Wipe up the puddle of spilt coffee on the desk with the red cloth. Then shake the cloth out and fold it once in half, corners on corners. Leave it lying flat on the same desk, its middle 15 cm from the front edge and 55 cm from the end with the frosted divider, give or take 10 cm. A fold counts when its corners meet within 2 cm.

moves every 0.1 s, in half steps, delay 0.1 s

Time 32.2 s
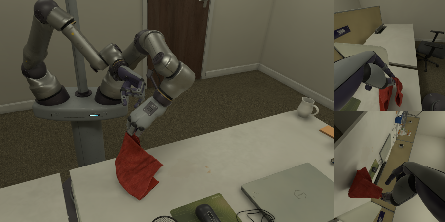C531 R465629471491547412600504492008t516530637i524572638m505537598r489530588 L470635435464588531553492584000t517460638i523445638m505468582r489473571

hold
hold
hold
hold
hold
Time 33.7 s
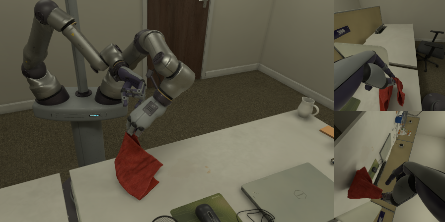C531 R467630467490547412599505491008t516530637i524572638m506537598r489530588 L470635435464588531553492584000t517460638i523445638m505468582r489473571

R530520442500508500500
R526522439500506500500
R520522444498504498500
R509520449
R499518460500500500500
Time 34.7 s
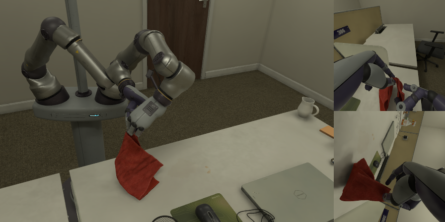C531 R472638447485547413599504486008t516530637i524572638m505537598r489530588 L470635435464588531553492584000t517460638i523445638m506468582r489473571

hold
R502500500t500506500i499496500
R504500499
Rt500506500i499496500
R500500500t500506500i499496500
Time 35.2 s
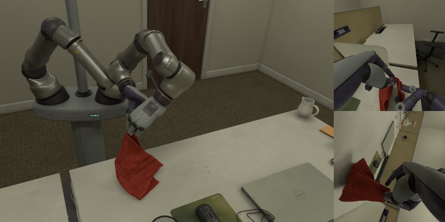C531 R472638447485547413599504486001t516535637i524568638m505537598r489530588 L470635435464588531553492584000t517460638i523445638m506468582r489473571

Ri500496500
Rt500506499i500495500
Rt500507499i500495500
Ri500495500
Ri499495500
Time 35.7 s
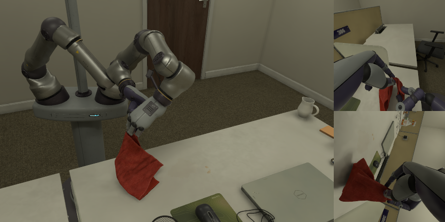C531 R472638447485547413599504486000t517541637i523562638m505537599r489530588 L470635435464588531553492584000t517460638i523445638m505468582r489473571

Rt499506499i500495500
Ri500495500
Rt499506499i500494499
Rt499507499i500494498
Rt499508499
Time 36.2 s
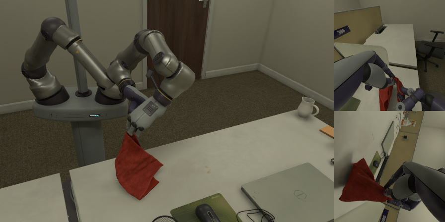C531 R472638447485547413599504486000t518541638i523557639m506538599r489530588 L470635435464588531553492584000t517460638i523445638m506468582r489473571

Rt499507498i499494498
Rt500513495i499487495m500498496r500499497
Rt500518493i498481492m500498495r500498495
Rt501520493i499481492m500498495
Rt501520493m500498495r500499495
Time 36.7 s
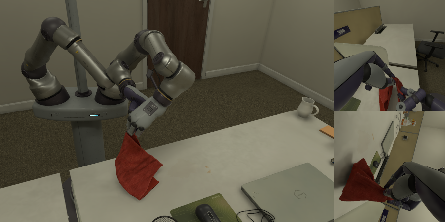C531 R472638447485547413599504486000t518542638i523555638m505537598r489529584 L470635435464588531553492584000t517460638i523445638m506468582r489473571

Rm500498495r500499495
Rm500498495r500499495
Rm500498495r500499495
Rm500498495r500499495
Rm500498495r500499495
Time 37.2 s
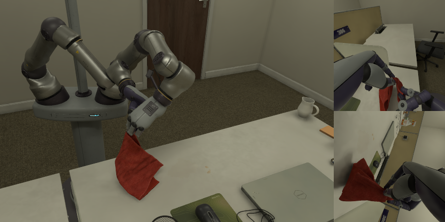C531 R472638447485547413599504486000t518541638i523555638m506536595r489527577 L470635435464588531553492584000t517460638i523445638m506468582r489473571

R500500502m500498495r500500496 L502498502
R497494508505502497500m500498495r500501497 L516494514498496498500
R494488517509504493500m500498495r500501497 L532488531498492498500
R490482529514506490500m500498495 L552478547499488496500
R487480535516508486500m500498495 L565474559497486495500
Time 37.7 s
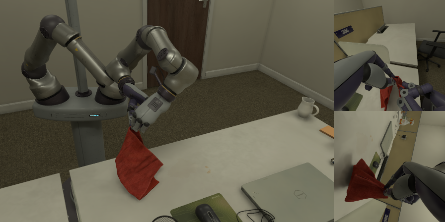C531 R471636451485553416599500483000t517541638i523555638m506534591r489528571 L476633441464589528549492587000t517460638i523445638m505468582r489473571

R487476539518510486500m500498495 L568472566497486495500
R485478536518510486500m500499495 L568474566497486495500
R487476537518510486500m500499495 L570472566497484494500
R487476535518510486500m500499495 L568472564497484494500
R489478537518508486500m500499495 L568472564499484496500
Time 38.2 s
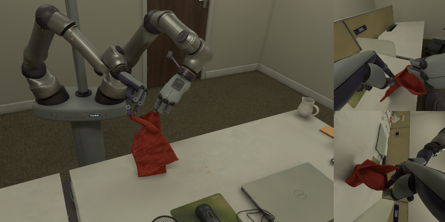C531 R467631460486567427596491474000t517541638i523555638m506534588r489528570 L493626457464591520536494593000t517460638i523445638m506468582r489473571

R493480535518508486500m500499495 L568474564499486496500
R497480534518510486500m500499495 L568476568497486494500
R503480535518510486500m500499495 L564478567497486494500
R508482533518510486500m500499495 L560484567497484495500
R514482534518510484500m500499495 L555490568499484496500
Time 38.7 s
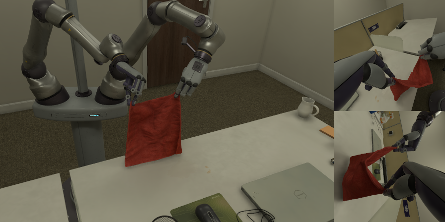C531 R467626471491580440592484464000t517541638i523554638m506533584r489528570 L512619474466593512522495597000t517460638i523445638m505468582r489473571

R517482535518508484500m500499495 L551492568499484494500
R524484533518508486500 L551496570497484494500
R530486532518510486500 L551498571497484494500
R534488533518510486500 L551498571497484495500
R532488531518510484500 L549498569497486495500
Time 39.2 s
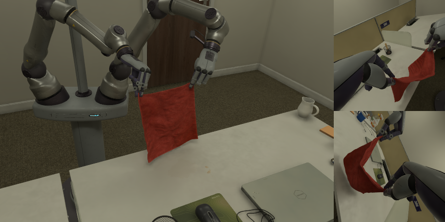C531 R473622480498590456586478453000t517541638i523554638m506532582r489528570 L526618493469595504506498600000t517460638i523445638m505468582r489473571

R534486533518508484500 L551498571499486494500
R532486531518508486500 L549498569499484494500
R534486533518510486500 L549496571497484495500
R532488531518510484500 L551498571497484495500
R532488531518508484500 L549498569499484494500
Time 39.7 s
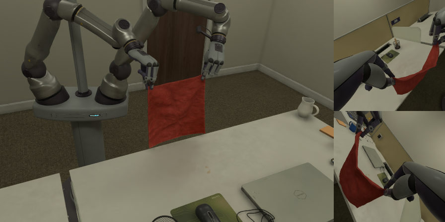C531 R484619491510596473577476441000t517541638i523554638m506532582r489528570 L542617515474596495490502599000t517460638i523445638m506468582r489473571

R527490526516508488500 L541498558499488496500
R519492521511506491500 L529500540498492498500
R511496512 L517500523500494498500
hold
hold
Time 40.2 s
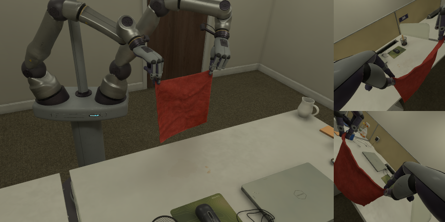C531 R489617496515597481572476435000t517542638i523554638m506532582r489528570 L549617524477597492482503598000t517460638i523445638m506468582r489473571

hold
hold
hold
hold
hold
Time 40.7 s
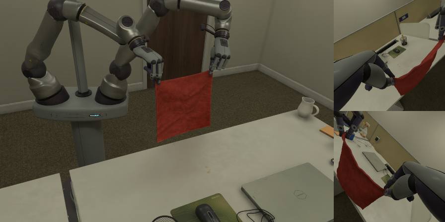C531 R489617496515597481573476435000t517542638i523554638m506532582r489528570 L549617524477597493482503598000t517460638i523445638m506468582r489473571

hold
hold
hold
hold
hold
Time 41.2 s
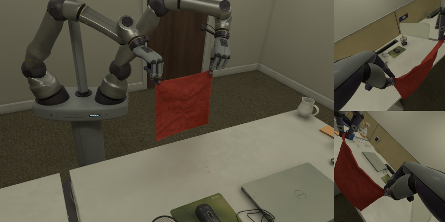C531 R489617496515597481573476435000t517542638i523554638m506532582r489528570 L549617524477597493482503598000t517460638i523445638m506468582r489473571

hold
hold
hold
hold
hold
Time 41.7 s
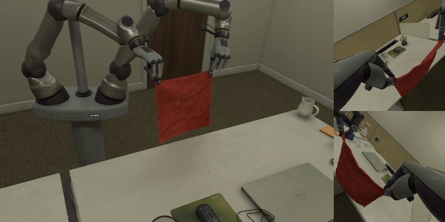C531 R489617496515597481573476435000t517542638i523554638m505532582r489528570 L549617524477597493482503598000t517460638i523445638m505468582r489473571

hold
hold
hold
hold
hold
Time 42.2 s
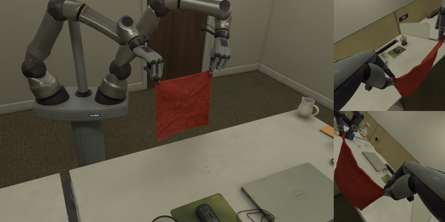C531 R489617496515597481573476435000t517542638i523554638m506532582r489528570 L549617524477597493482503598000t517460638i523445638m505468582r489473571

hold
hold
hold
hold
hold
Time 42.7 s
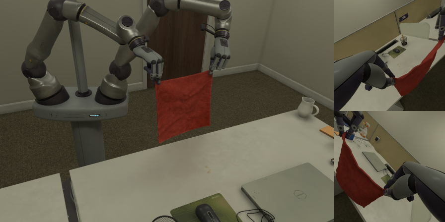C531 R489617496515597481573476435000t517542638i523554638m505532582r489528570 L549617524477597493482503598000t517460638i523445638m505468582r489473571

hold
hold
hold
hold
hold
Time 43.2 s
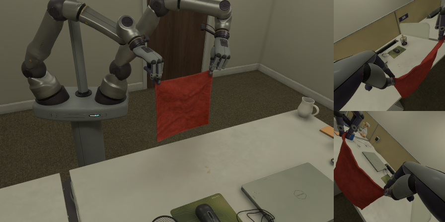C531 R489617496515597481573476435000t517542638i523554638m505532582r489528570 L549617524477597493482503598000t517460638i523445638m505468582r489473571

hold
hold
hold
hold
hold
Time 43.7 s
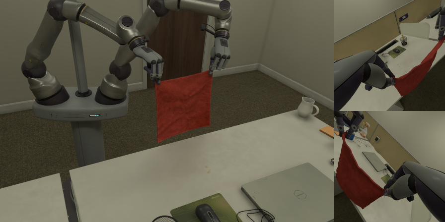C531 R489617496515597481573476435000t517542638i523554638m506532582r489528570 L549617524477597493482503598000t517460638i523445638m506468582r489473571

hold
hold
hold
hold
hold
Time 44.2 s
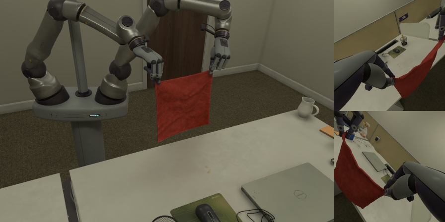C531 R489617496515597481573476435000t517542638i523554638m506532582r489528570 L549617524477597493482503598000t517460638i523445638m505468582r489473571

hold
hold
hold
hold
hold
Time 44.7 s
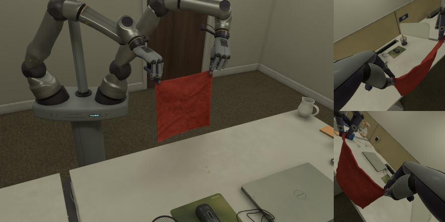C531 R489617496515597481573476435000t517542638i523554638m505532582r489528570 L549617524477597493482503598000t517460638i523445638m505468582r489473571

hold
hold
hold
hold
hold
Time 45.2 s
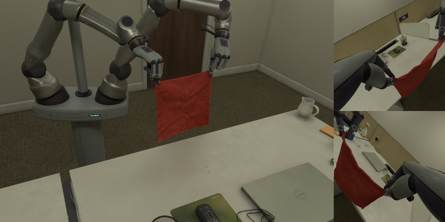C531 R489617496515597481573476435000t517542638i523554638m506532582r489528570 L549617524477597493482503598000t517460638i523445638m506468582r489473571

hold
hold
hold
hold
hold
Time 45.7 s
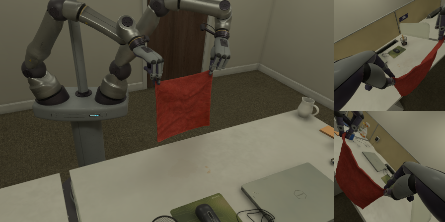C531 R489617496515597481573476435000t517542638i523554638m505532582r489528570 L549617524477597493482503598000t517460638i523445638m506468582r489473571

hold
hold
hold
hold
hold
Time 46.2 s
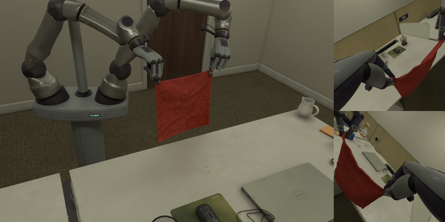C531 R489617496515597481573476435000t517542638i523554638m506532582r489528570 L549617524477597493482503598000t517460638i523445638m505468582r489473571

hold
hold
hold
hold
hold
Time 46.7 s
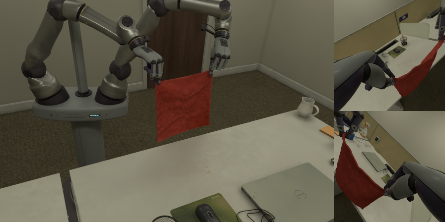C531 R489617496515597481573476435000t517542638i523554638m506532582r489528570 L549617524477597493482503598000t517460638i523445638m505468582r489473571

hold
hold
hold
R513446482 L506448483
R523396467 L511396465
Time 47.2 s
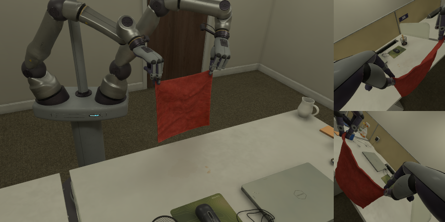C531 R489616495515597481572476435000t517541638i523554638m505532582r489528570 L549616524477597493482503598000t517460638i523445638m506468582r489473571

R515414478 L506412471
hold
R497532510 L497532510
R488590527 L488592529
R486592530 L486592530
